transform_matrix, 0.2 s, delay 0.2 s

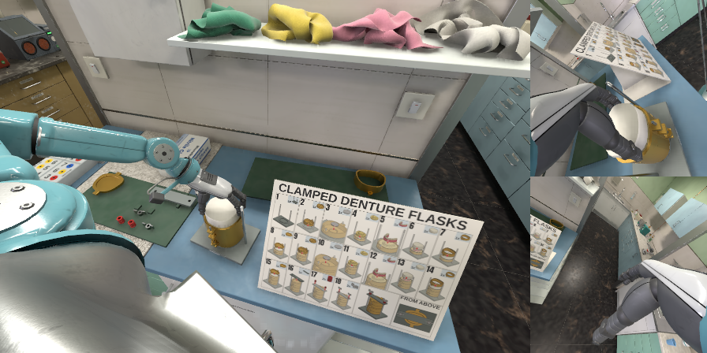R 251 -468 548, 0 0 -100, 100 1 0, 96, tips 15 -12 123, 21 106 124, 4 106 125. L 306 391 140, 4 0 -100, -67 74 -2, 85, tips 15 5 125, 24 -94 126, 6 -96 125. Base. Head 40 44. Camera 85 53 641, 55 46 -70, 64 -77 0
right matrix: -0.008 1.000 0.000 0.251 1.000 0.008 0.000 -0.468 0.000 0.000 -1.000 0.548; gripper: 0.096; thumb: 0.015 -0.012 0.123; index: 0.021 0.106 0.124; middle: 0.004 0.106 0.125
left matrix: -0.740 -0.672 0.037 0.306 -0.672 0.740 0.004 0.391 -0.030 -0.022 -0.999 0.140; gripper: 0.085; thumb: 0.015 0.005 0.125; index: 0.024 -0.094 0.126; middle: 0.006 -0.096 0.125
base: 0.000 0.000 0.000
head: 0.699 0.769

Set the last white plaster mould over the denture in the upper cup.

left matrix: -0.740 -0.672 0.038 0.305 -0.672 0.740 0.003 0.391 -0.031 -0.024 -0.999 0.140; gripper: 0.092; thumb: 0.015 0.009 0.124; index: 0.024 -0.098 0.125; middle: 0.006 -0.100 0.125
